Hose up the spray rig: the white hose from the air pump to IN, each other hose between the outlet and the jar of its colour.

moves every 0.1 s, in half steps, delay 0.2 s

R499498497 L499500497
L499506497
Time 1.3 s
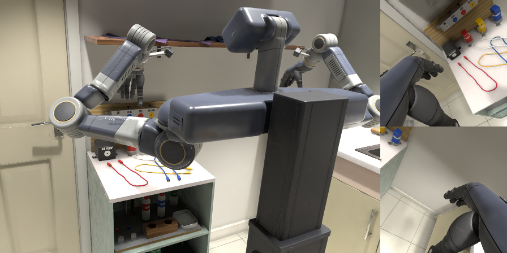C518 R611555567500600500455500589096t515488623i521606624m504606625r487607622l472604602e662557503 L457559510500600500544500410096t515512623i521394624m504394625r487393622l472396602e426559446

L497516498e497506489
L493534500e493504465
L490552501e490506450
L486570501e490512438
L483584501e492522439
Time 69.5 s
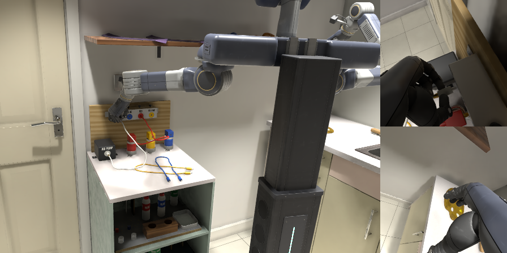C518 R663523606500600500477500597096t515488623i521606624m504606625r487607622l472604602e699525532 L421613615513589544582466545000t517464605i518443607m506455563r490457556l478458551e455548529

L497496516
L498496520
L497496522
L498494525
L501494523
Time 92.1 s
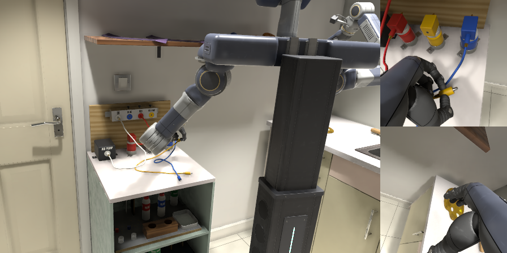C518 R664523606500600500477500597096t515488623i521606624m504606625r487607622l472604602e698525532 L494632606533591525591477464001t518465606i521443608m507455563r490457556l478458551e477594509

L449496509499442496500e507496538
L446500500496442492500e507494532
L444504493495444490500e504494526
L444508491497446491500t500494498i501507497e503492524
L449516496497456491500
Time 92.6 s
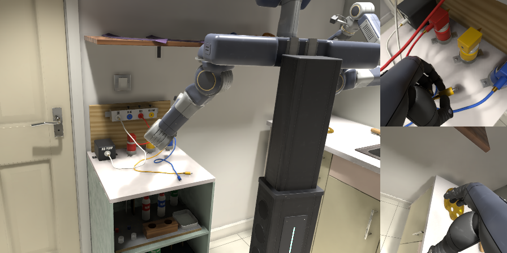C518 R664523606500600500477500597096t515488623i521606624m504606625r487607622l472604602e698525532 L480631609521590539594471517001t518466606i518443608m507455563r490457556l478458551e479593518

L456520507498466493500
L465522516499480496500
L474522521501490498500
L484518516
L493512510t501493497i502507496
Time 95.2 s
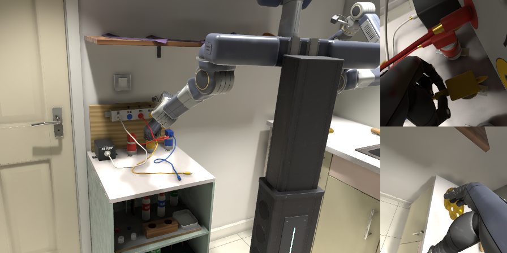C518 R664523605500600500477500597096t515488623i521606624m504606625r487607622l472604602e698525532 L462638624516592535579467551000t515464606i519443609m507455563r490457556l478458551e482579542

Lt504485492i503516490
L498500506t502494497i501507496
L500498500t500501500i500499500
L502500494t500502500i500498500
L504500493t500504500i500497500
L503500490t500505500i500497500e493500496
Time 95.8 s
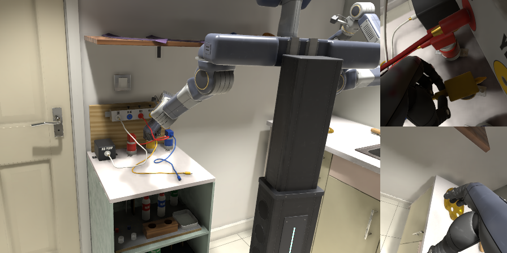C518 R664523606500600500477500597096t515488623i521606624m504606625r487607622l472604602e698525532 L462638624516592536579466551001t514465605i518442609m507455563r490457556l478458551e481580541

L503498490t501505501i499494499m500501505r500501502l501502502
L500492492t502502501m500501506r500502506l501502506
L499490489t503500501i500498500m500500506r500502504l500501504
L507484485m499500506r500503504l500501502
L519478481i500501500m499500505r500502504l500500502
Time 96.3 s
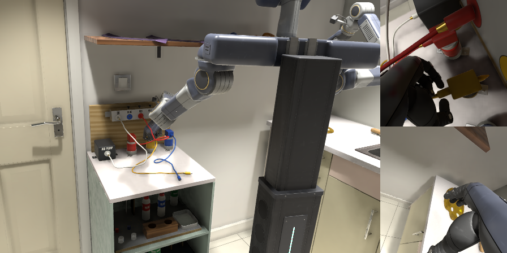C518 R664523606500600500477500597096t515488623i521606624m504606625r487607622l472604602e699525532 L463637623516592536579466551010t515471606i518435608m507456568r490459560l479460555e480581539

L536476478500502500500
L552476475500506500500m500500502
L558480474499518502500r500499501l500500502
L560486475501530504500r500499501
L553492477500542506500r500499501e493514470
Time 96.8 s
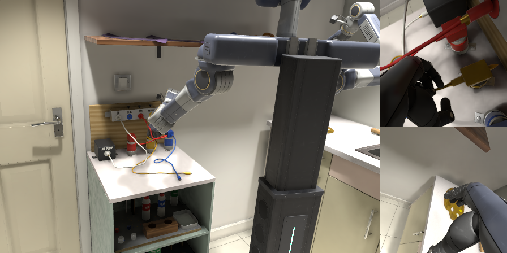C518 R664523606500600500477500597096t515488623i521606624m504606625r487607622l472604602e699525532 L472631617517592535581467548009t517470607i518436608m506457574r490461564l478461557e480585534

L546496479501550509500r500500501l501500501e488512465
L543498478504556508500e490514459
L541498475504560508500e489516455
L541498475504560508500e489514455
L541498477506558508500e490512453
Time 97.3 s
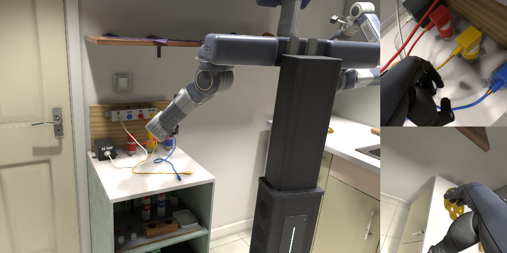C518 R664523606500600500477500597096t515488623i521606624m504606625r487607622l472604602e698525532 L486630611525593527596473506009t517470607i518436608m506457574r490460566l479461559e477590523

L537498476506558506500e488508450
L534502471505560504500e488506446
L527504467505560504500e485502441
L520506462505560504500e484496438
L518508457504560501500e479490439
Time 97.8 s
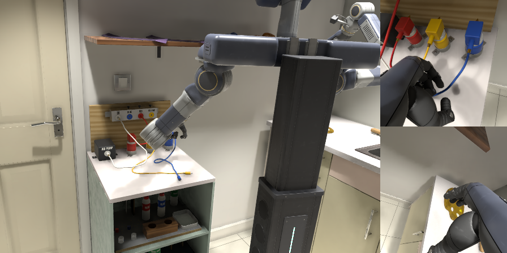C518 R664523606500600500477500597096t515488623i521606624m504606625r487607622l472604602e698525532 L497630604531594516585480452009t517470607i518436608m506457574r490460566l479461560e474592509

L514508456502560501500e474482443
L512508456502560501500e472474449
L514508456504560501500e470466457
L514508456504560501500
L514508454502562501500
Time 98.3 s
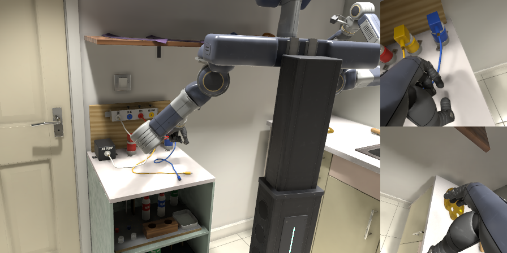C518 R664523606500600500477500597096t515488623i521606624m504606625r487607622l472604602e698525532 L502632592534594500546484413009t517470607i518436608m506457574r490460566l479461560e467586493

L514510454503562499500
L512510456503560499500
L507512458504560499500
L500516460505560497500
L492520464503560497500
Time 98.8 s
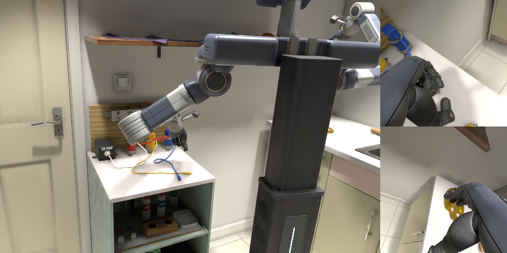C518 R664523606500600500477500597096t515488623i521606624m504606625r487607622l472604602e698525532 L506635580529594484491486401009t517470607i518436608m506457574r490460566l479461560e460575489

L485524468501562496500
L480526471502562494500
L476526469502562492500
L476528469502560494500
L478528470502560494500
